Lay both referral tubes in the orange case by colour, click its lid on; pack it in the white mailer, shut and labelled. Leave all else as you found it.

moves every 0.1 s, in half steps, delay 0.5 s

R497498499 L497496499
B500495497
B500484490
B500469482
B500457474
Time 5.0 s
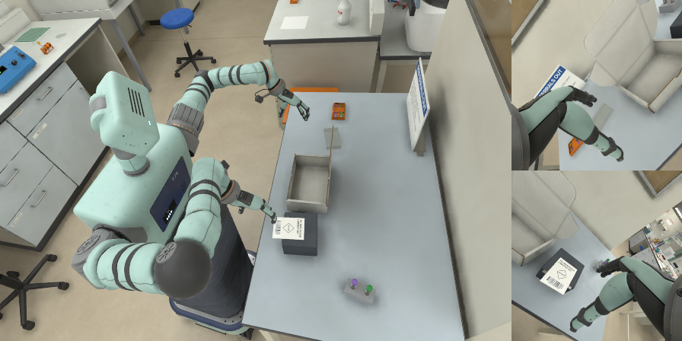C551 R468684353500600500595500468081t513490603i518589604m503590605e448614290 L502693459500600500405500531081t513510603i518411604m503411605e418670500

B500448469
B499445467
R497496502 B499447468
B500455473
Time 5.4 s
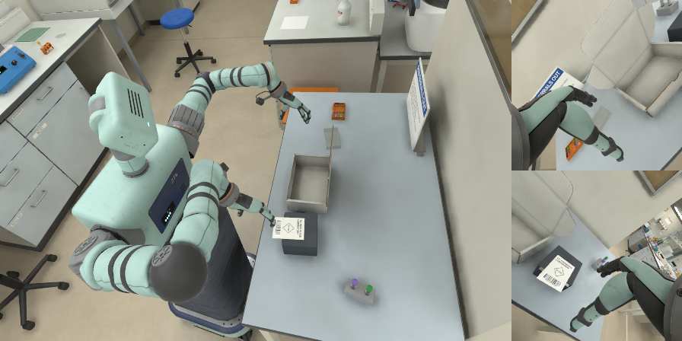C551 R467684348500600499594500467081t513490603i518589604m503590605e445614286 L503694454499600499406500533081t513510603i518411604m503411605e419670497

B500466480
B500481488
hold
hold
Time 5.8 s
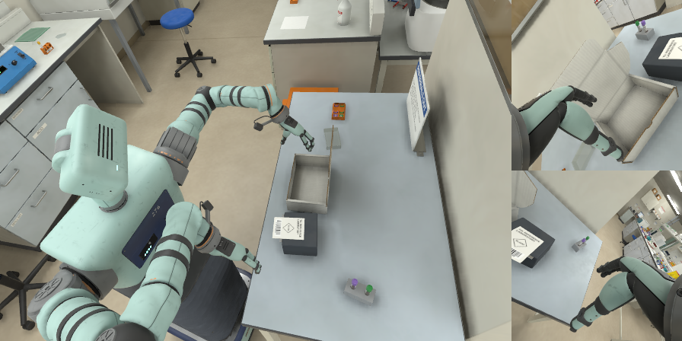C551 R455684316500600501591500458081t513490603i518589604m503590605e430614260 L501692418500600501409500542081t513510603i518411604m503411605e423670473

hold
hold
hold
hold
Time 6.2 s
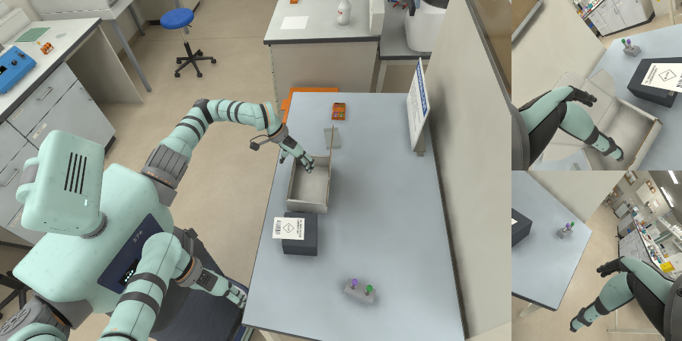C551 R448684301500600501588500453081t513490603i518589604m503590605e418613244 L499692400500600501412500547081t513510603i518411604m503411605e424670456

hold
hold
hold
hold
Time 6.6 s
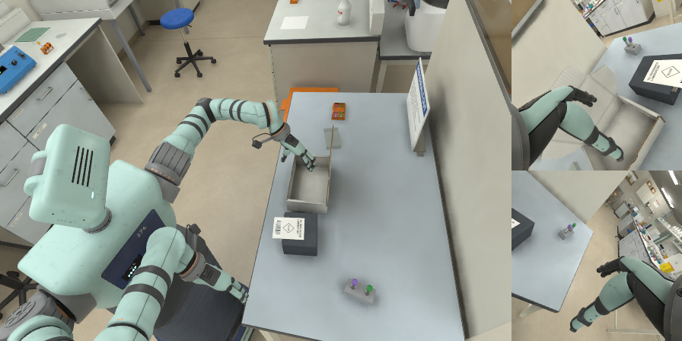C551 R449684302500600500588500453081t513490603i518589604m503590605e418613244 L500693402500600500412500547081t513510603i518411604m503411605e424670456

R494492494504506500500t500505501i500495501m500495500 L497508483503508498500t500495501i500505501m500505500
R492488491509514499500t500510501i500490501m500489500 L498520466506516494500t500490501i500510501m500511500
R494484490511522498500t500511501i500488501m500488500 L499530453511522491500t500489501i500512501m500512500
R493482488513528499500t500513500i500488500m500488500 L500536446513528490500t500487500i500512500m500512500
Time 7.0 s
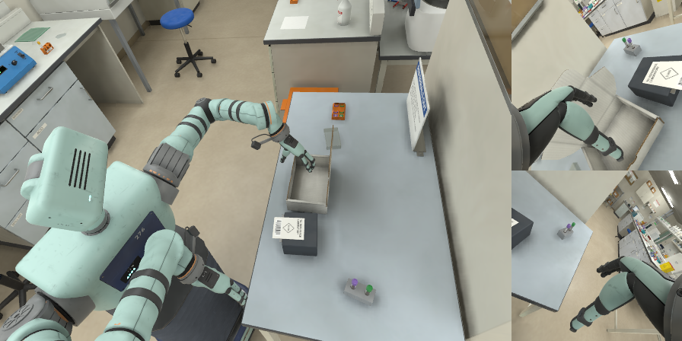C551 R449684302500600500588500453081t513490603i518589604m503590605e418613244 L500693401500600500412500547081t513510603i518411604m503411605e424670456

R492480486516532499500t500512500i500489500m500488500 L501534445514530489500t500488500i500511500m500512500
R490478487518532498500t500511500i500489500m500488500 L503526444514530489500t500489500i500511500m500512500
R490478487518532498500t500505500i500498500m500498500 L502518447514530489500t500498500i500501500m500502500
R490480487516532499500t501514499i500492499m500496499 L503512449516532488500t500491500i500505500m500502500e541500486
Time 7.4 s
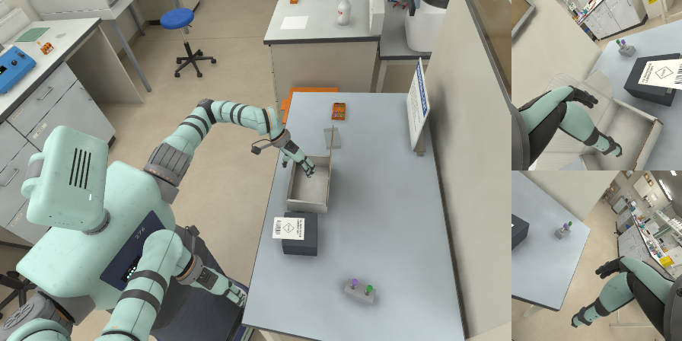C551 R448682301501600504585502447074t513496605i518582606m503583605e417614243 L500696397503600503416500554074t513504605i518418606m504417605e426671455

R490480487515530498500t500503500i500498500m500497500 L506506452516532488500t500499500i500502500m500502500e545496482
R490478487515530498500t500509499i500493499m500495499 L506502456517530489500t500496500i500505500m500505500e547488481
R490478487516532499500t499497500i500501500m500498500 L505498459517528489500t500498500i500503500m500505500
R490480487518532498500i500501500 L505494459519528488500t500489498i500507499m500503499
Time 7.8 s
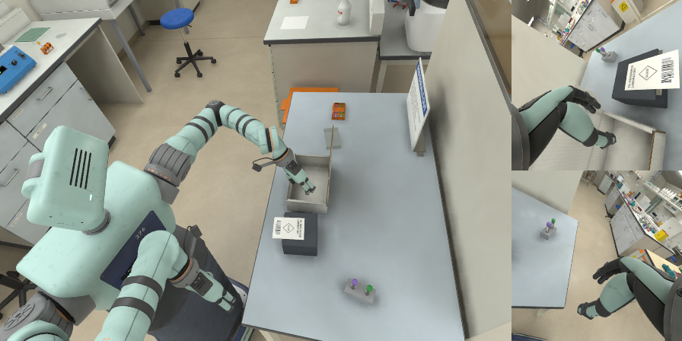C551 R447678299504599517570509429047t513509605i518568606m503569605e415614239 L501704385513598513430499572047t513491605i518432606m504431605e433672453

R490480487518530498500 L506490461519528488500t500499500i500501500m500502500
R490478487516530499500 L506488464519528488500t500495499i500504499m500503499
R490480487516532499500t500499500 L507486465520528490500t500504500i500498500m500500501
R490480487515532498500 L508484467520528490500t500502500
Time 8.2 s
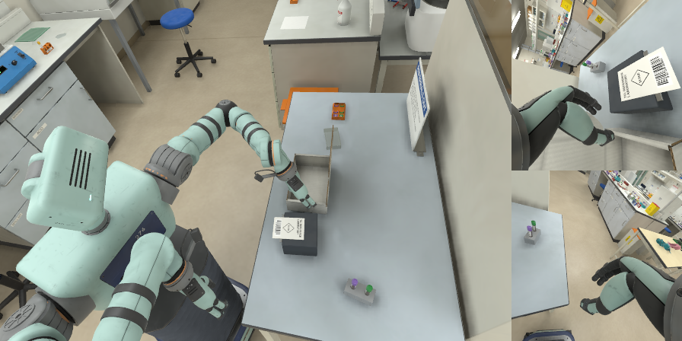C551 R445673297511595528548519415034t513517604i518563605m503565605e412615234 L504706374527594523451493587040t513487605i518435606m504435605e446669448

R488480488515530498500e494516483 L507482470521528489500m500499500
R488478488518530498500e494520483 L505480471523526491500
R490480487518532498500e491512485 L505480471523526491500
R490480487516532499500e489506486 L507480472523526491500
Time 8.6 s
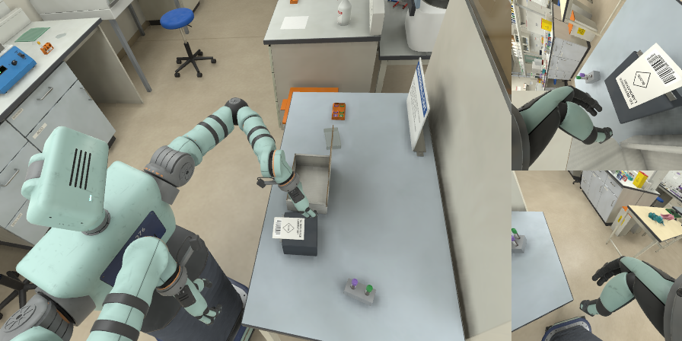C551 R444670294519591536530529409039t512514604i518565605m503565605e410616231 L506704367539588529467484593032t513482604i518439605m504437605e453665444

R489480490516530499500e491510485 L508482474524526490500
R489480490518530498500e492514486 L508482474524526490500
R489480490518532498500e492516484 L507482477524524490500
R488478488516532499500 L505482478524524490500
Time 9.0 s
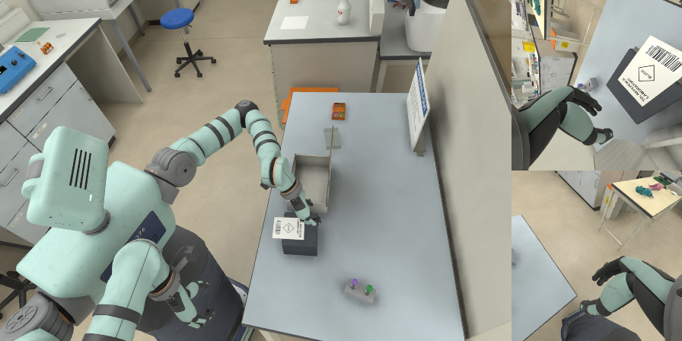C551 R443665292530586542508541409040t512513604i518565605m503565605e408619227 L508701360551579534485470594035t513484604i518437605m504436605e462664437

R488480488516530499500 L505482478524524490500
R489480490515530498500 L506484480524524490500
R489480490515532498500 L506484480525524491500
R489480490518532498500 L505486481527522490500
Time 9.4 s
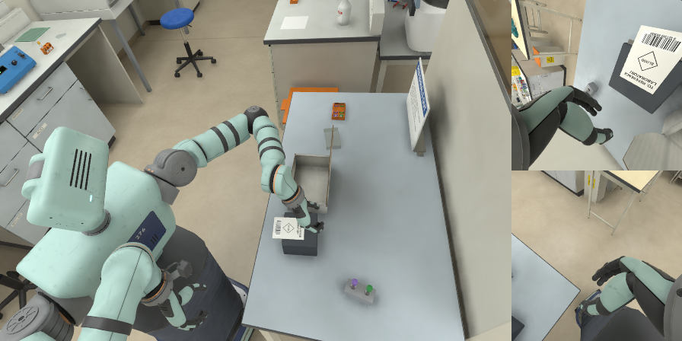C551 R441661290541580544487553416040t512513604i518565605m503565605e406621223 L511697355564568536501453588035t513484604i518437605m504436605e469665430

R489480490518530498500 L505488481527522490500
R489480490516530499500 L506488482527522490500
R489480490516532499500 L506490482527522490500
R489478490516532499500 L506492482525522491500
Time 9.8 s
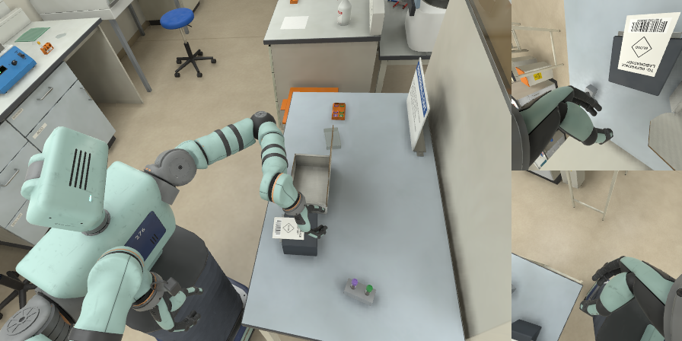C551 R440657288553574542469563428040t512513604i518565605m503565605e404623221 L513694350575556535512437576035t513484604i518437605m504436605e475665423

R490480492515530498500 L504492483526522493500e513510468
R491482494515528498500 L503494486528522492500
R492486495513522499500 L505496485530522491500
R494488494509514499500 L505498485530520491500
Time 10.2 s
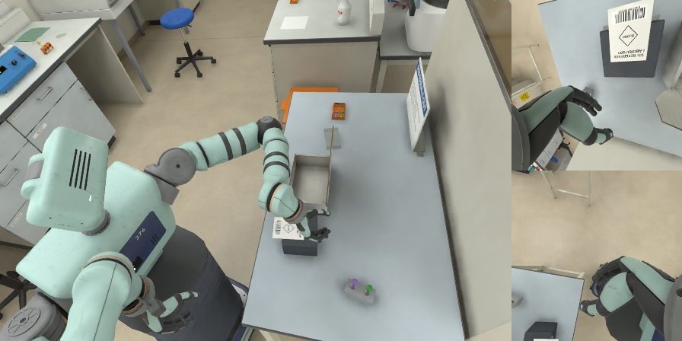C551 R438653285563568537454571447040t512513604i518565605m503565605e402625218 L516691346585543531518421559035t513484604i518437605m504436605e479665416

L503498486528520492500
R497496499500502500500 L503498486528520492500
L503500486528520492500
L503502486530520491500
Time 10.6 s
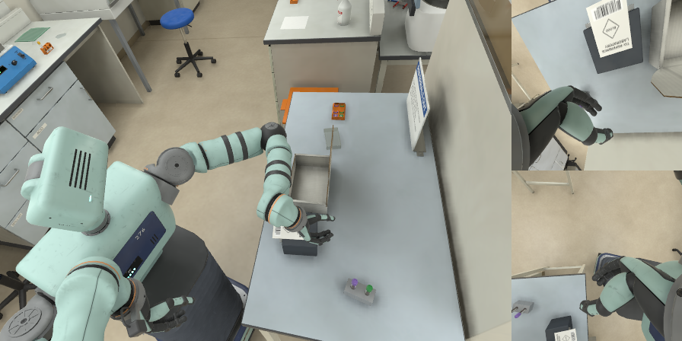C551 R437649283571563530445577467040t512513604i518565605m503565605e401627216 L517690342592532524522410537035t513484604i518437605m504436605e482666410

L502504487530520491500
L502504487528518492500
L502506487528518492500
L502508487530518491500
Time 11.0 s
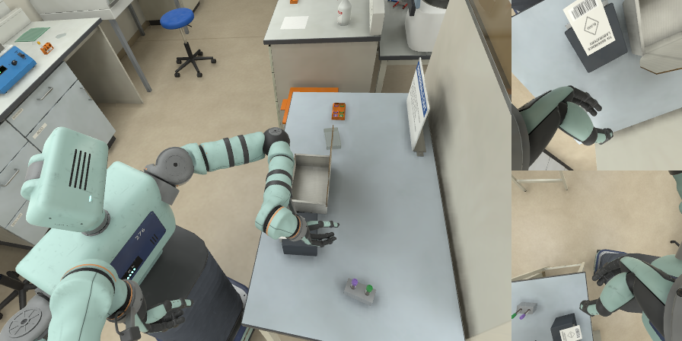C551 R437648282573563528444578472040t512513604i518565605m503565605e400628216 L519690339597521515520403513035t513484604i518437605m504436605e484666404

L502508487531518493500
L502510487531518493500
L502512487530518491500
L502512487531516490500
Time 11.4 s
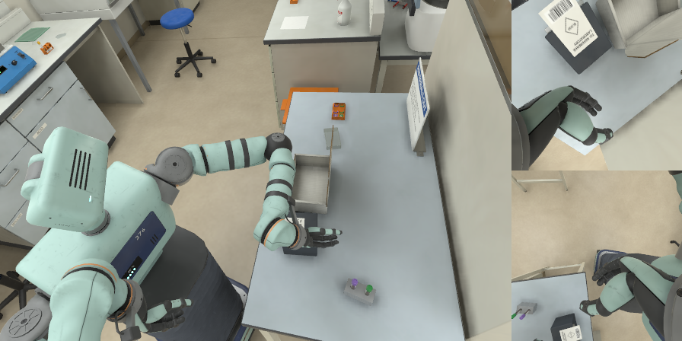C551 R437648282573563528444578472040t512513604i518565605m503565605e400628216 L520691335599513504514402488035t513484604i518437605m504436605e486667400

L502512487532516492500
L500514488531516493500
L500516488531516493500
L500516488532516492500
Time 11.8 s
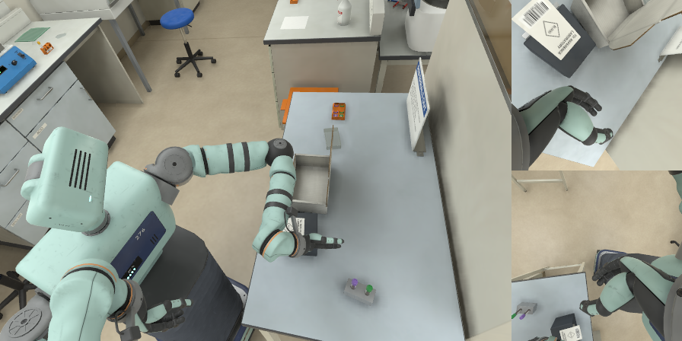C551 R437648282573563528444578472040t512513604i518565605m503565605e400628216 L521694332599507493504407464035t513484604i518437605m504436605e486669396

L500518488531514490500
L500518488530514491500
L500520488532514492500
L500520488532514492500
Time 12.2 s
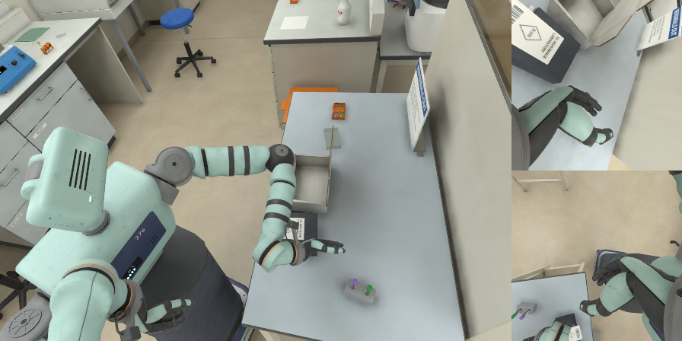C551 R437648282573563528444578472040t512513604i518565605m503565605e400628216 L522698329598504482493419443035t513484604i518437605m504436605e486671392

L500520488531514490500
L499522487531512490500
L500524488532512492500
L498526489532512492500
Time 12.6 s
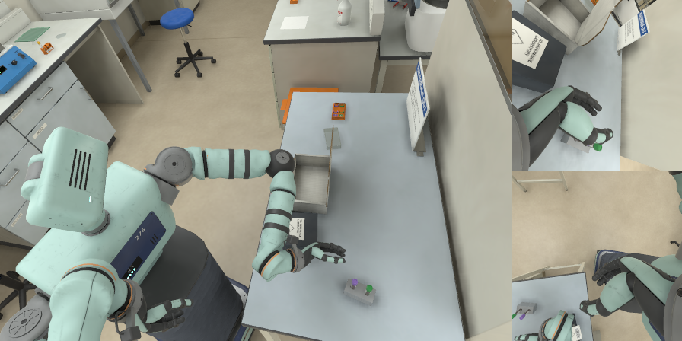C551 R437648282573563528444578472040t512513604i518565605m503565605e400628216 L523703326596503471480436426035t513484604i518437605m504436605e486674389

L497526488531512490500
L499526487533512489500
L500526488531510490500
L498524489530510491500
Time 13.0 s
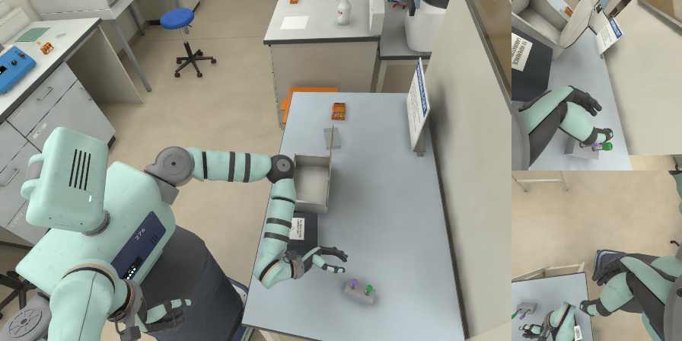C551 R437648282573563528444578472040t512513604i518565605m503565605e400628216 L523708323593505463468458415035t513484604i518437605m504436605e486675385

L497518492524508492500
L499512494516506495500
L498506497508502497500
hold
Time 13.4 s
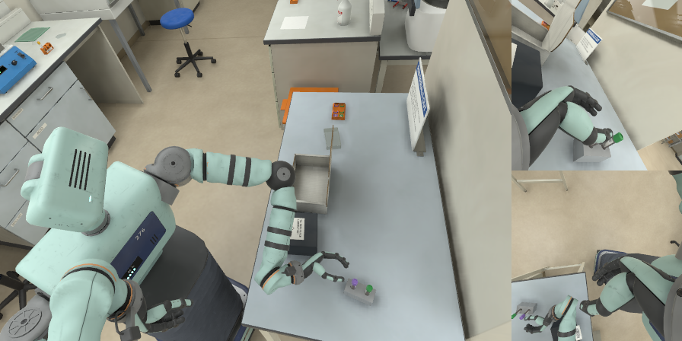C551 R437648282573563528444578472040t512513604i518565605m503565605e400628216 L524715319590508456458484411035t513484604i518437605m504436605e486676380

hold
hold
hold
L497496502
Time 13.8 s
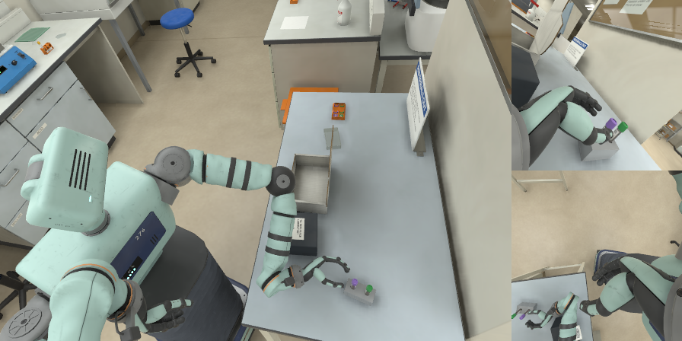C551 R437648282573563528444578472040t512513604i518565605m503565605e400628216 L524719317588510453453500412035t513484604i518437605m504436605e486678376

R495496503 L497494502
L497494502
R497496502
hold
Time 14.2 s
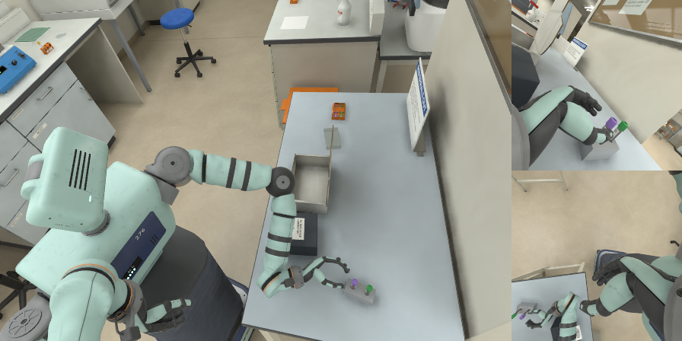C551 R437648282573563528444578472040t512513604i518565605m503565605e400628216 L524720317588510453453500412035t513484604i518437605m504436605e485678376

hold
L514496492t500498500i500502500m500502500
L527496483t500496500i500505500m500504500
L527498483501500502500
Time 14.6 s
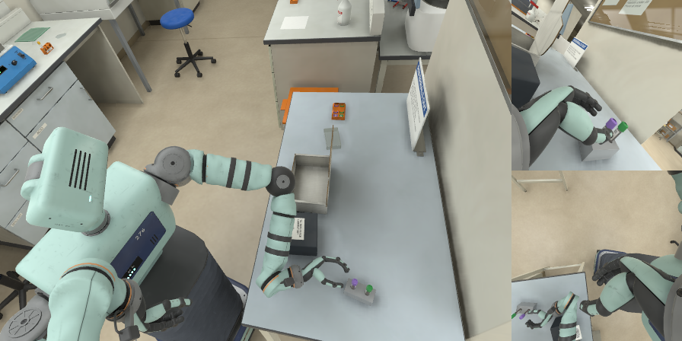C551 R437648283573562528444578472040t512513604i518565605m503565605e400628216 L523719318588510453453500412035t513484604i518437605m504436605e485678376

L523498488t500496500i500504500m500504500
L513496494t500496500i500504500m500504500
L502496499i500504500m500504500
Lt500497500i500504500m500504500
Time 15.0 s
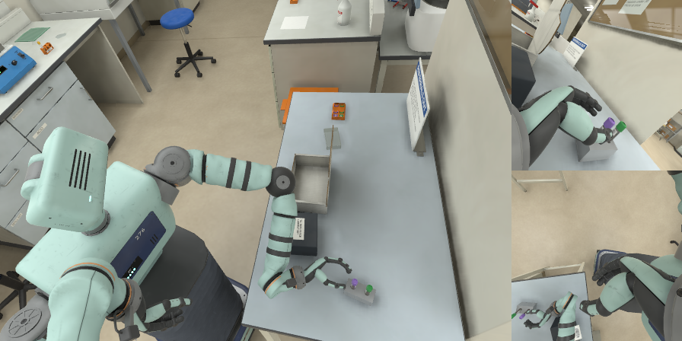C551 R436647283573563528444578472040t512513604i518565605m503565605e400628216 L526719316588510453453500412034t513484604i518437605m504437605e486677375

Lt500497500i500504500m500504500
Lt500497500i500504500m500504500
Lt500497500i500504500m500504500
Lt500497500i500505500m500504500
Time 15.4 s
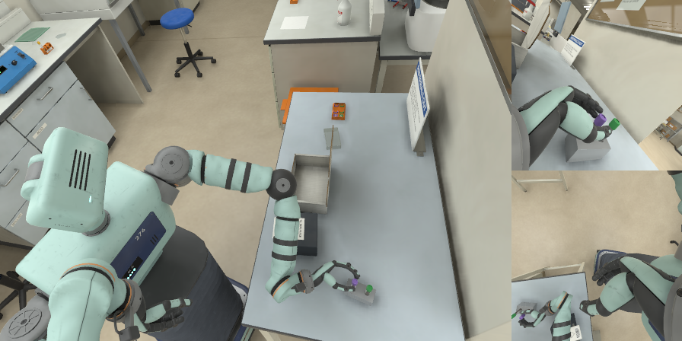C551 R437648283573563528444578472040t512513604i518565605m503565605e400628216 L530719314588511453453500412024t513479604i518443605m504442605e486674371

Lt500496500i500505500m500504500
Lt500501500i500503500m500499500
Lt500496499i500502499m500500499
Lt500493498i500503498m500501499
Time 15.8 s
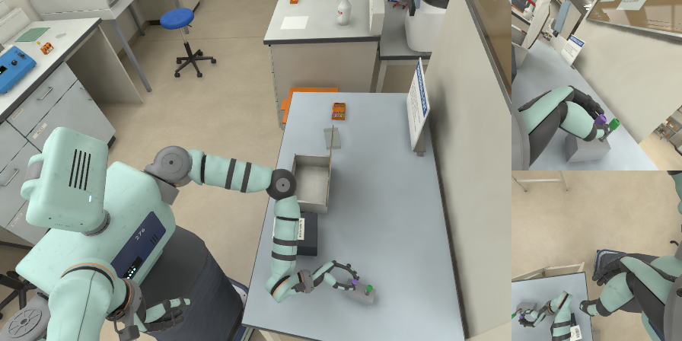C551 R437647283573563528444578472040t512513604i518565605m503565605e400628216 L530719314588511453453500412016t513476604i518448605m504447605e486674371

hold
Lt500494499i500503499m500502500
Lt500499500i500501500m500501500
Lt500502500i500500501m500499500
